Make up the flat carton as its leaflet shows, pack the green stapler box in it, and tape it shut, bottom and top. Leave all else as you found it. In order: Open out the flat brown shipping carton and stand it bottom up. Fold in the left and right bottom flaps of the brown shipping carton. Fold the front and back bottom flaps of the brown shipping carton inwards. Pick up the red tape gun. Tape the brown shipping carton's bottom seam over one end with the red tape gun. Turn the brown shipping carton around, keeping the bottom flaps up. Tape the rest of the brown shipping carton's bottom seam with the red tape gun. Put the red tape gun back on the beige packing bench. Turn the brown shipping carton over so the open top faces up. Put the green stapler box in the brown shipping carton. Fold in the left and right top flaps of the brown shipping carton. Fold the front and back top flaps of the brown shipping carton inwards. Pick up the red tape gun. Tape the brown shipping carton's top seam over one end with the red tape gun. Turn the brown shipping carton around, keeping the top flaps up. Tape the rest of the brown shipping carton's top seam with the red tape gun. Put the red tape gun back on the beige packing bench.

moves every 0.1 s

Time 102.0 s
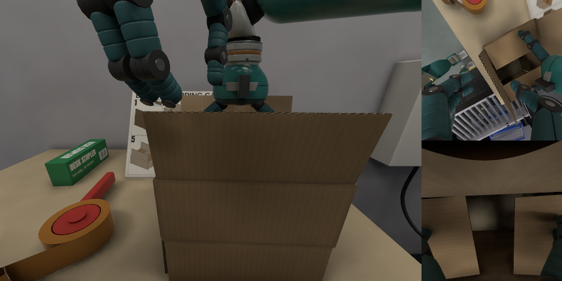C520 R510531320499600501600501497126t500398625i512603628m488603628e577474284 L495499287508599511556487582065t500542645i512460646m488460647e417442277 E500520

L512499489509529509500
Rm500498502 L514500490509529509500e523489502
Rt500501501 L517501490509529509500
L524503490509529509500
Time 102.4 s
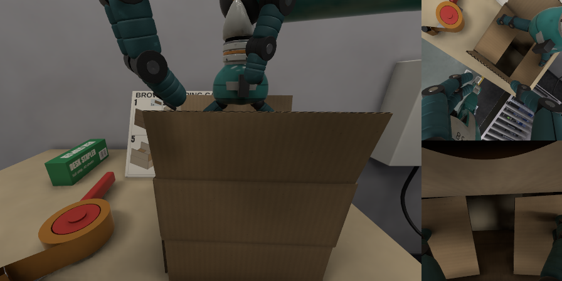C520 R510531320499600501600501497126t500398625i512602628m488603628e577474285 L501499283502597523587487548065t500542645i512460646m488459647e427438279 E500520

L528506490509528509500
L523513493508524507500
Rm500497501 L514521497506519505500
L505527501504510503500
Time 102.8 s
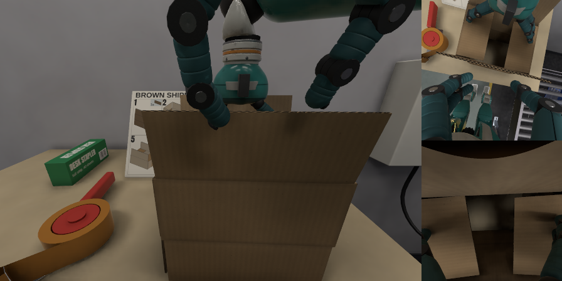C520 R510531320499600501600501497126t500398625i512602629m488603628e577474285 L510504280501594534599494513065t500542645i512460646m488459647e439439280 E500520

L502528505503503503500
Ri500501499 L501515516504500504500
Rm500499500 L502501526505500505500
Rm500500499 L501496528508501505500
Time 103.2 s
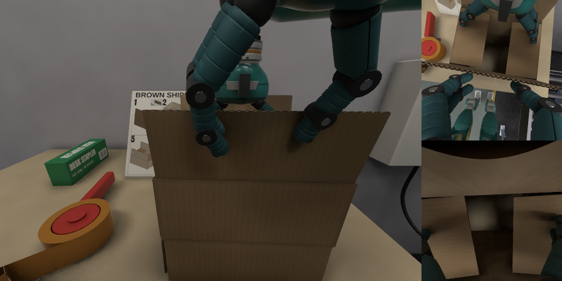C520 R511531320499600501600501497126t500397625i512602629m488601630e577474285 L511510285497592539599499510065t500541645i512460646m488459647e443442281 E500520

Ri500502499 L501499526510503505500
Ri500502498m500501499 L501504523511505503500t500501500
Rt500502502i500501499 L500508521510505501500
Rm500502499 L500512519509505500500
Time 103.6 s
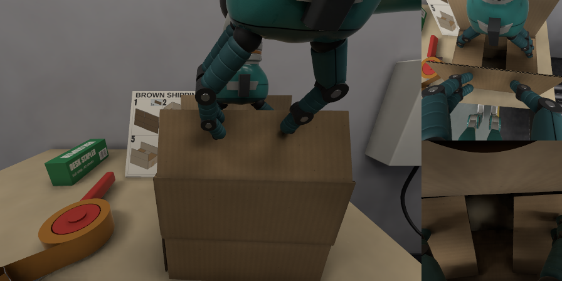C520 R511531320499600501600501497126t500397625i512603628m488601629e577474285 L511511295495585552600503503064t500541645i512460646m488459647e445442281 E500520

Rm500501499 L499516517508504499500t500502501
Rt500503502 L500518512508503499500
L500519508508501501500t500503501
L500520503507500503500
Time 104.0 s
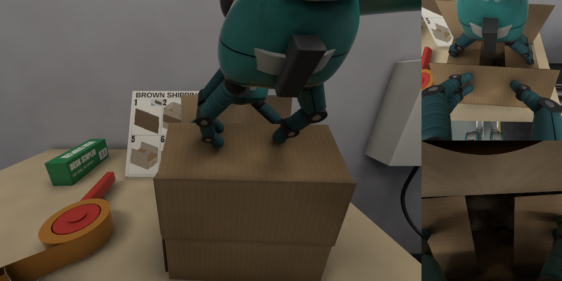C520 R510531320499600501600501497126t500398625i512603628m488603628e577474284 L512517300499578563600502498064t500541645i512460646m488459647e445445282 E500520

Ri500499500 L500519500506500505500e519506500
L500517497505500506500
L500514495505501505500t500502500
L499513494504502504500
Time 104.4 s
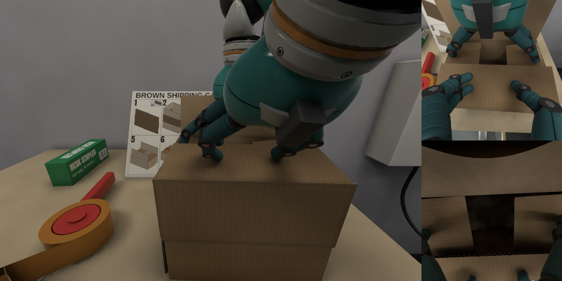C520 R510531320499600501600501497126t500398625i512602629m488602628e577474284 L512522300495571570600508499066t500542646i512460646m488459647e452447282 E500520

L499512494502502503500
hold
hold
hold
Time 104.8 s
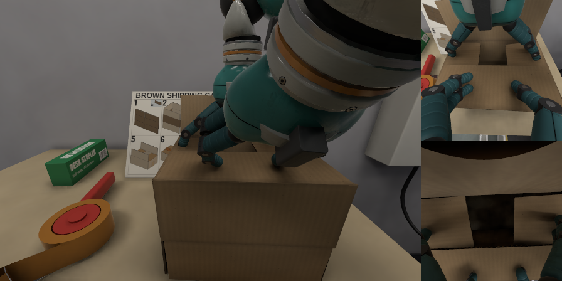C520 R510531319499600501600501497126t500398625i512602629m488602628e577474284 L512524299495569572600509498066t500543645i512460646m488459646e454448282 E500520

R503486505t500509508i500490506m500490506
R504464509t500512511i500486509m500486509
R503449513t500512510i500487508m500487508
R502447513t500512509i500488508m500488508
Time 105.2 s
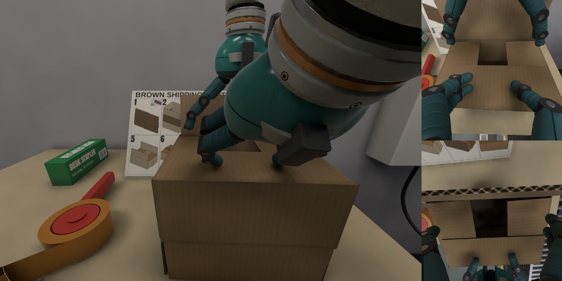C521 R512518322500600501600500497126t500408635i512590636m488591636e576467284 L512523298495569572600509498066t500542645i512460646m488459646e454448282 E500520

R501448513t500513509i500487509m500488508
R501453517500500500500t500512508i500489508m500488508
R502470529505499501500t500512506i500488506m500488507 Lt500501500
R502488541511498502500t500511503i500486503m500488504
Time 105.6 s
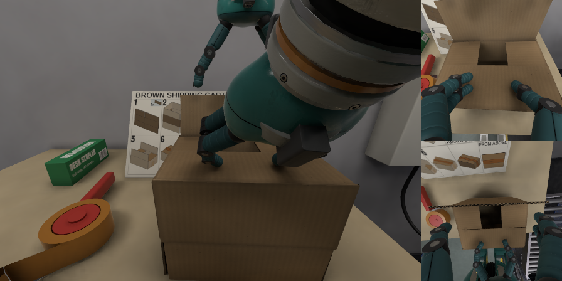C520 R512500331499600504600501498126t500422644i512578645m488578644e571457284 L512524298496569572600509497066t500543645i512460646m488459646e454448282 E500520

R503499548514497502500t500509502i500486502m500488502
R503503548514496503500t500504501i500488501m500488501 Lt500500501
R502517534511497502500t500502500i500488500m500488500
R501530518508498501500t500503500i500489500m500488500
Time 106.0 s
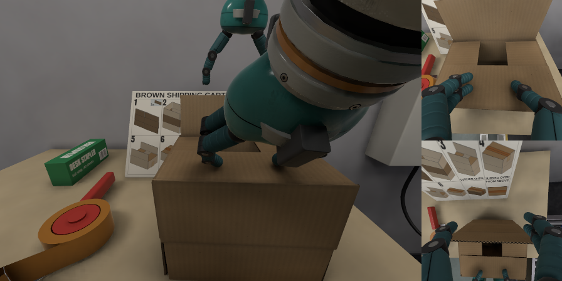C521 R513501349494598521600505503115t500430646i512562647m488563647e568458285 L512524298496569572600509497066t500542645i512460646m488459646e454448282 E500520

R501535506t500509500i500489500m500489500
R501531497502499500500t500511500i500489500m500488500
R499515482500497499500t500511500i500489500m500488500
R498498470500496498500t500509500i500489500m500488500
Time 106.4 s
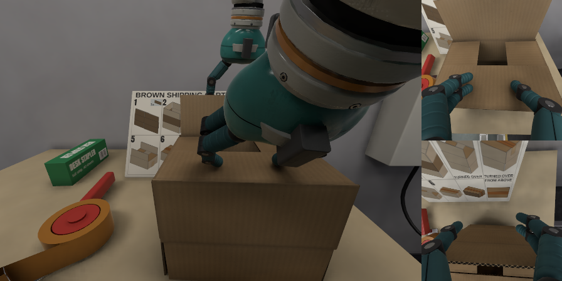C521 R513512347494597525600504506091t500441646i512548647m488549647e573464285 L512523298496569572600509497066t500542646i512460646m488459646e454448282 E500520

R499490470500496497500t500508500i500496500m500495500
R499493475498497496500t500509500i500496500m500495500
R498497478495498495500t500510500m500498500
R498501478494499495500t500510500
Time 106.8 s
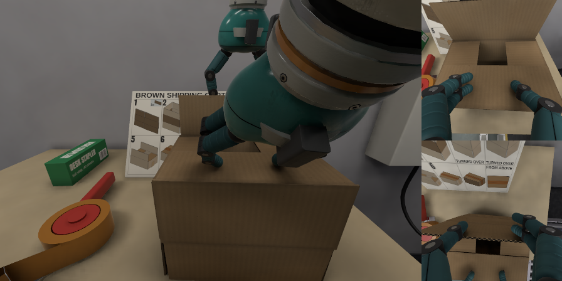C520 R512509336499597522599499510075t500450646i512542647m488542647e576461284 L512524298496569572600509497066t500542646i512460646m488459646e454448282 E500520

R498505480493501495500t500508499i500492499m500492499
R499508482493503495500t500518498i500484498m500484498
R499512485493504496500t500523496i500481497m500481497
R499514487493504497500t500518498i500490499m500490499 Lt500501500
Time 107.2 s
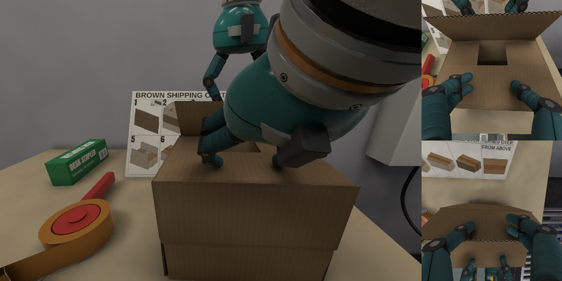C520 R512512328506599513600493507047t500467644i512529645m488532645e574461284 L512524298496569572600509497066t500542646i512460646m488459646e454448282 E500520

R499517490493505499500t500494501i500509501m500507501
R499518494493506501500t500484503i500516502m500514502
R500520497493505503500m500517502
R501520500493504504500m500515501
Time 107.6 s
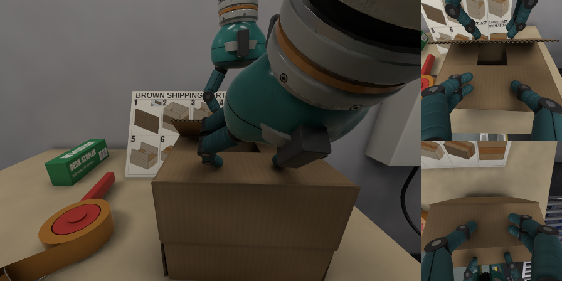C520 R512518324506600503600494500058t500464645i512538647m488539647e573465285 L512524298496569572600509497066t500542645i512460646m488459646e454448282 E500520

R501519503494503504500t500492500m500510500
R500517505495503503500t500493500m500500499
R500513506496502501500t500493500m500496500
R500509507497500500500t500494500m500494500
